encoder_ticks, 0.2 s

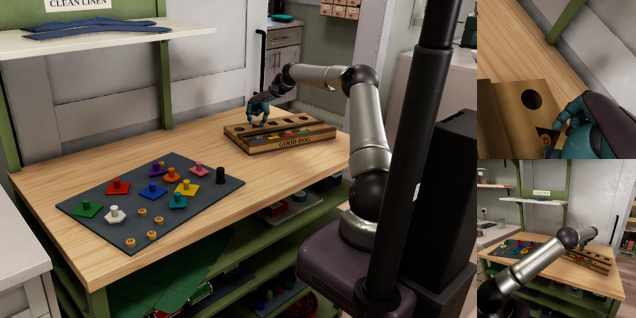R joints 44 59 37 48 0 53 -54, 714 -248 52, 4 2 -100, 92 40 5, 13, tips 15 27 124, 15 67 125, 7 44 74, -10 40 65, -22 39 59. Torso joints 600. Base. Camera -322 758 625, 67 -59 -45, -66 -75 2
2550,2722,2470,2595,2047,2647,1436,13,15,27,124,15,67,125,7,44,74,-10,40,65,-22,39,59,600,0,0,2048

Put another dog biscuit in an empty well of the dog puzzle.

2542,2693,2469,2615,2049,2646,1458,17,15,25,124,15,69,125,7,44,74,-10,40,66,-21,39,59,600,0,0,2048
